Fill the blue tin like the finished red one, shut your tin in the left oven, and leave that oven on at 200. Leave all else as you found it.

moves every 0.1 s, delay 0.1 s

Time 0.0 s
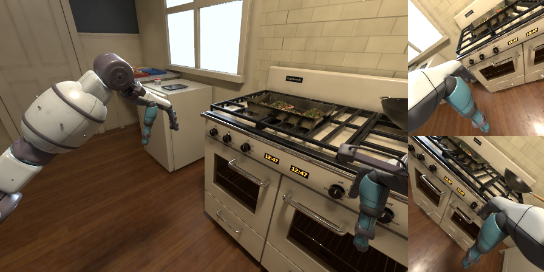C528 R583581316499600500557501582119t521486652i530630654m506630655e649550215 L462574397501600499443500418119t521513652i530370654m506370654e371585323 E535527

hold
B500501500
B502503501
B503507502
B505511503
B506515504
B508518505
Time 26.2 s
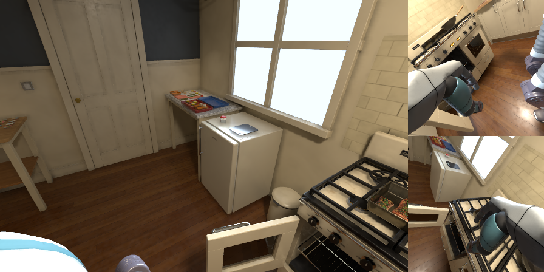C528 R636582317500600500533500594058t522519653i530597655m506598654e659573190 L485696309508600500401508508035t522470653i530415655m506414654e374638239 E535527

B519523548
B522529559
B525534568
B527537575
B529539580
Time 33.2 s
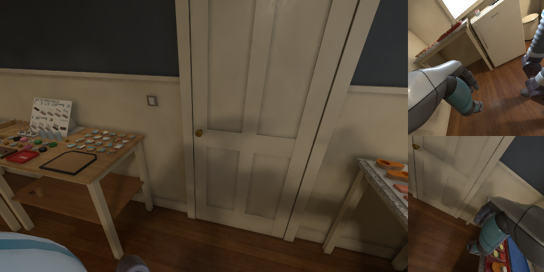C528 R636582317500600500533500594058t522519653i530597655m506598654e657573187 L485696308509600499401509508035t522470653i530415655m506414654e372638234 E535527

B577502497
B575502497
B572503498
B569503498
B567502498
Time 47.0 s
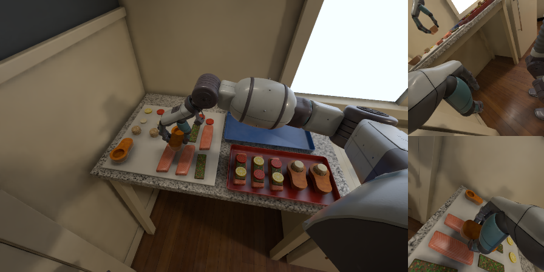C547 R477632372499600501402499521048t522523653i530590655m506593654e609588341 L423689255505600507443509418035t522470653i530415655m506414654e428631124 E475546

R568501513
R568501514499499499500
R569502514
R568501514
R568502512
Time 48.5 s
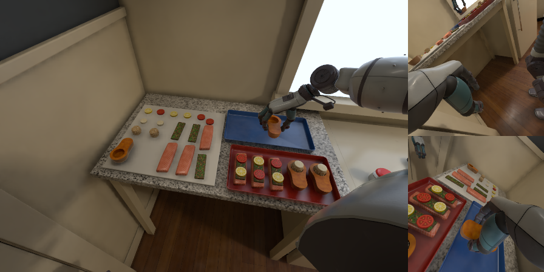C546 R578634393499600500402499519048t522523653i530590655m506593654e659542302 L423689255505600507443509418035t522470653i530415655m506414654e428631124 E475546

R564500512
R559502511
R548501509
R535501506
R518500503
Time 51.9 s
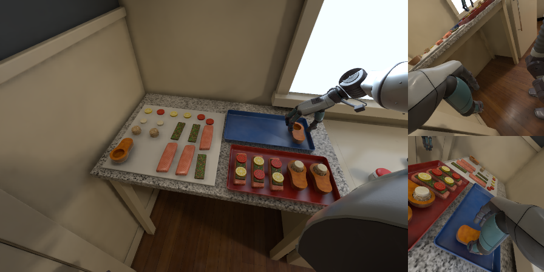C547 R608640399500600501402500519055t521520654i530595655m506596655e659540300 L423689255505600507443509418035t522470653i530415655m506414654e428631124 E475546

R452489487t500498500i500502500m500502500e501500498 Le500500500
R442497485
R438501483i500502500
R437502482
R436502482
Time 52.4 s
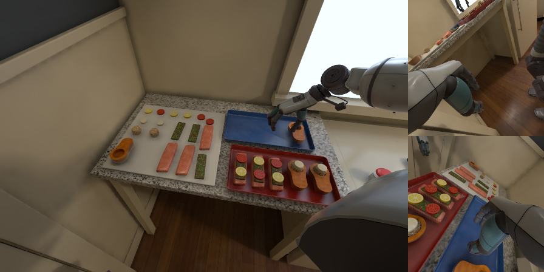C546 R586636393501600500402501519058t521518654i530597655m506597655e660539299 L423689255505600507443509418035t522470653i530415655m506414654e428631124 E475546

R436503483
R436503483500500501500
R436503483
R436502483
R437502482
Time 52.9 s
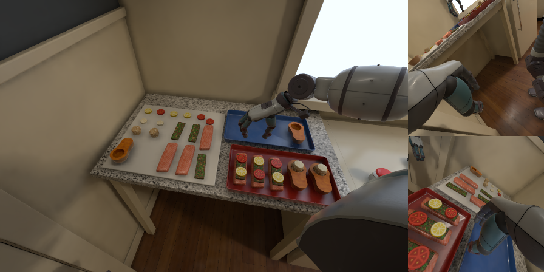C546 R551637383501600500402501519059t521518654i530597655m506598655e656549306 L423689255505600507443509418035t522470653i530415655m506414654e428631124 E475546

R436502482500501501500
R436502483e478532524
R436502483
R436502483
R436503482
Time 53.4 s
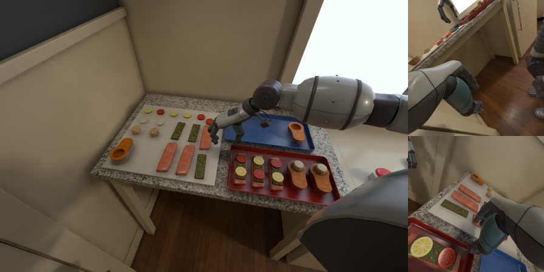C546 R519638374500600500402500520059t521518654i530597655m506598655e646565318 L423689256505600507443509418035t522470653i530415655m506414654e428631125 E475546

R436503482
R438502483
R441502483e459530524
R450502486
R462501489
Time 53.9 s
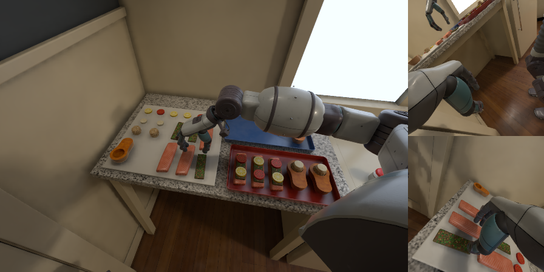C547 R489639365500600500402500519059t521518654i530597655m506598655e626584331 L423689256505600507443508418035t522470653i530415655m506414654e428631125 E475546

R476501493
R490500497
hold
hold
hold
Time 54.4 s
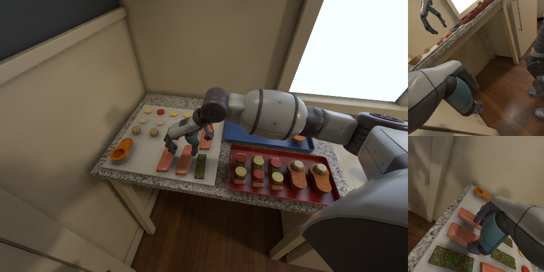C546 R480640363500600500402500519059t521518654i530597655m506598655e617589335 L423689256505600507443509418035t522470653i530415655m506414654e428631125 E475546

R500510500
R500519500
R500525499
R500521500
R501518500
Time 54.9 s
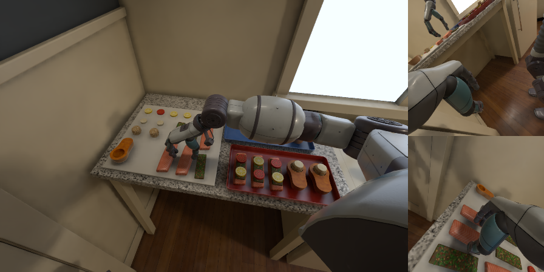C546 R480647362500600500402500519059t521518654i530597655m506598655e617592334 L423689256505600507443509418035t522470653i530415655m506414654e428631125 E475546

R501514500
R500511500
R499510500
R500507500
Rm500501500
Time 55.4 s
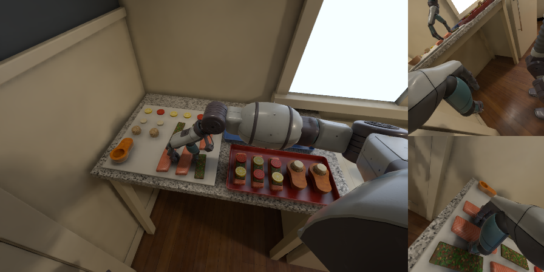C546 R480652363499600500402499519059t521518654i530597655m506597654e617594333 L423689256505600507443509418035t522470653i530415655m506414654e428631125 E475546

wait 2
R500503500
R500502500t500502500i500498500m500499501
Rt500505500i500495500m500496501
Rt500505500i500495500m500495500
Rt500505500i500494500m500494500
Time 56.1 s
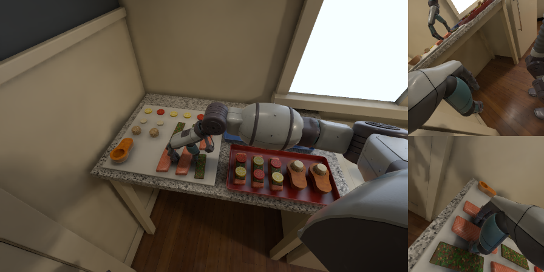C546 R480652363499600501402499519054t521521654i530594655m506597655e617594332 L423689256505600507443509418035t522470653i530415655m506414654e428631125 E475546

Rt500499500i500494500m500494500
Ri500494500m500495500
Ri500500499m500494500
Rm500494500
Rt500502500i500498500m500500499
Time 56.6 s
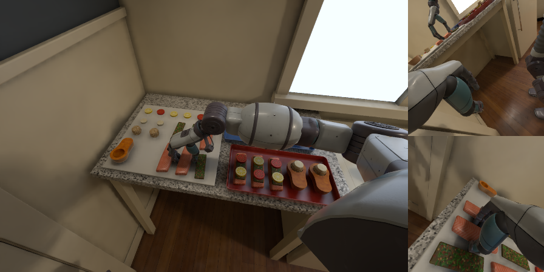C546 R480652363500600500402500519048t521521654i530589654m506588655e617594333 L423689256505600507443509418035t522470653i530415655m506414654e428631125 E475546

Rt500506499i500495500m500500499
hold
Rt500506499m500498499
Rm500497500
hold
Ri500496500
Ri500496499
R501498501
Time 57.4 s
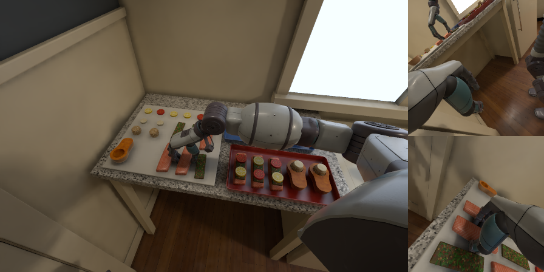C546 R480652363499600500402499519045t521522653i530588655m505588655e617594333 L423689256505600507443509418035t522470653i530415655m506414654e428631125 E475546

R501492501
R500483501
R500474500
R503467502
R510463507
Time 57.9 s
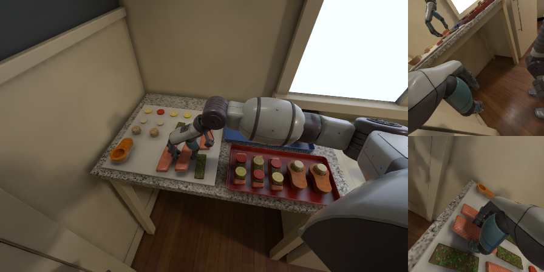C547 R481645363500600500402500519044t521522653i530587654m505587655e617592333 L423689256505600507443509418035t522470653i530415655m506414654e428631125 E475546

R521469517e515476501
R533482527
R543495535
R548501539
R549503540
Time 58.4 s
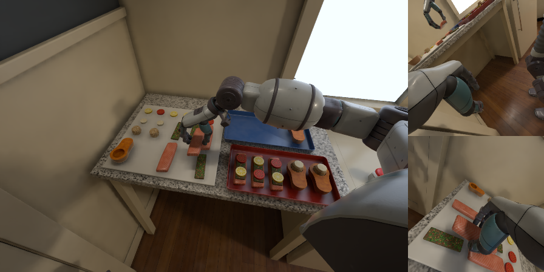C546 R495635374500600500402500519044t521522653i530587654m505587655e625582332 L423689256505600507443509418035t522470653i530415655m506414654e428631125 E475546

R549503540
R548503539
R548502540
R549503540500499499500
R549504540e508490496
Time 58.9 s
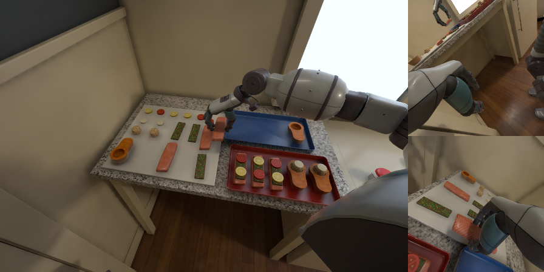C546 R519636395499600500402499519044t521522653i530587654m505587655e635575326 L423689256505600507443509418035t522470653i530415655m506414654e428631125 E475546

R548503539
R545502536
R537502530
R528501523
R517501514
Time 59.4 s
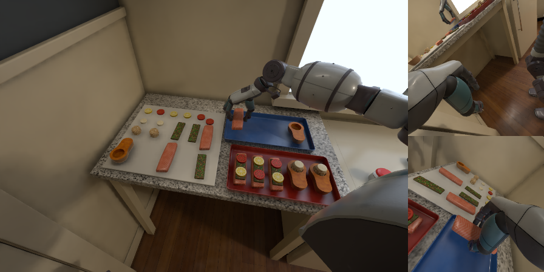C547 R540638412499600500402500518044t521522653i530587654m505587655e638572325 L423689255505600507443509418035t522470653i530415655m506414654e428631124 E475546

R508500507
hold
hold
hold
hold
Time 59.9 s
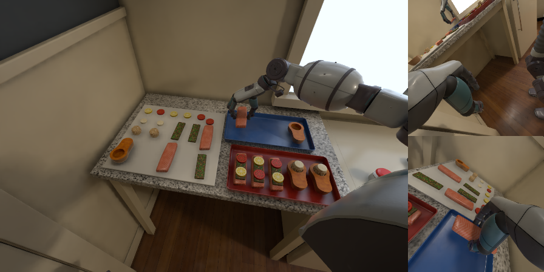C546 R543638415500600500402500518044t521522653i530587654m505587655e637572325 L423689255505600507443509418035t522470653i530415655m506414654e428631124 E475546

R499510499
R498520498
R498525497
R499519499
R500514499
R500513499
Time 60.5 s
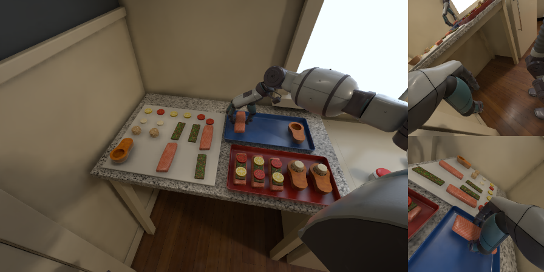C547 R543646414500600500402500518044t521522653i530587654m505587655e636575325 L423689255505600507443509418035t522470653i530415655m506414654e428631124 E475546

R500512500
R500512500t500503500i500498500m500499499
R500512500t500501500i500499500m500499500
R500511500t500499500i500501500m500501500
R500507500
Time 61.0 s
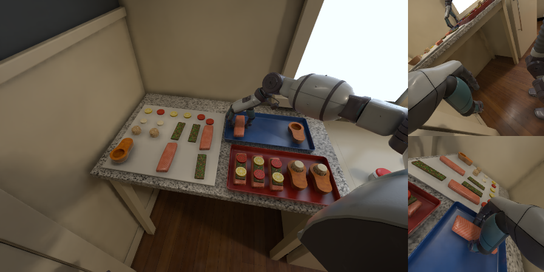C547 R543652414500600500402500518045t521522653i530587654m505587655e635578325 L423689255505600507443509418035t522470653i530415655m506414654e428631124 E475546

R500503500t500499500i500502500m500502500
Rt500498500i500502500m500502500
Ri500502500m500502500
hold
Rt500498500i500504500m500505500
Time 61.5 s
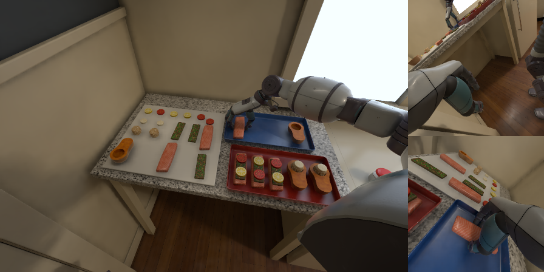C546 R543654414500600500402500518050t521520653i530590654m505590655e635579325 L423689255505600507443509418035t522470653i530415655m506414654e428631124 E475546

Rt500499500i500504500
Rt500501500
Rt500502500m500503500
R499495500
R499485500m501502500e503491501
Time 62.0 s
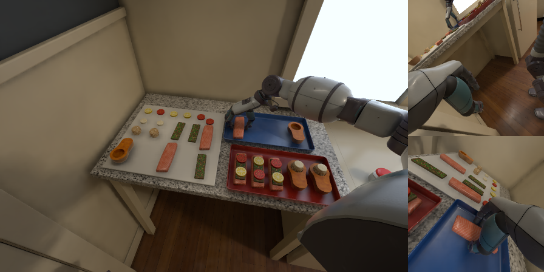C546 R543654414500600500402500518054t521520653i530594654m505594655e635579325 L423689255505600507443509418035t522470653i530415655m506414654e428631124 E475546

R499472500m501502500e505486501
R500462499m501500500e506484500
R492460494m500499500e504486501
R478465488
R461479478t500498500i500503500m499502500
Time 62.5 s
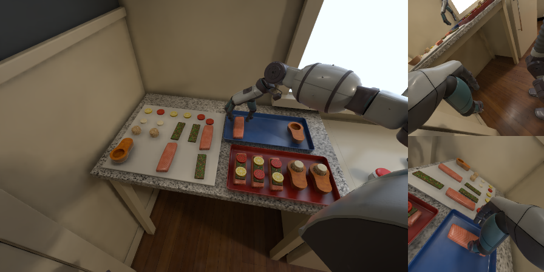C546 R541638413500600500402500518054t521521653i530594654m506595655e637573325 L423689256505600507443509418035t522470653i530415655m506414654e428631125 E475546

R450493472
R443501468
R440504466m500501500
R440503466500500501500e481513513
R440503466
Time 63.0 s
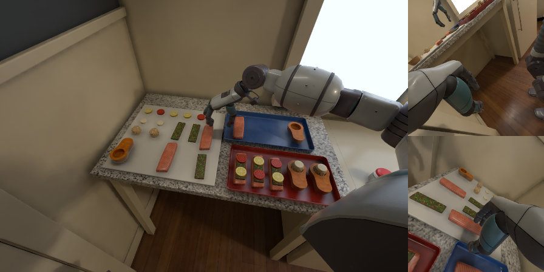C546 R515636398501600500402501518058t521519653i530597654m505598655e632576329 L423689255505600507443509418035t522470653i530415655m506414654e428631124 E475546

R440503466
R440503466
R440503466
R440503466
R442504466e462519516
